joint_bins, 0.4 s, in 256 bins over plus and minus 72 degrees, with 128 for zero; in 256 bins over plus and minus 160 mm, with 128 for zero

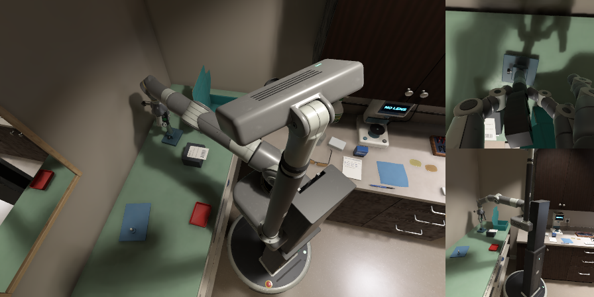R joints -21 77 -29 36 5 85 29, 806 165 1021, -1 -1 -100, 64 -77 0, 22, tips 0 -24 175, 30 95 176, 0 21 177, -30 99 175. Torso joints 952. Base. Camera -179 373 2153, 46 -27 -85, -59 -80 -7

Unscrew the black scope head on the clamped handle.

130 127 136 130 122 124 51 13 128 128 128 128 128 128 128 128 128 128 128 128 130 128 128 128
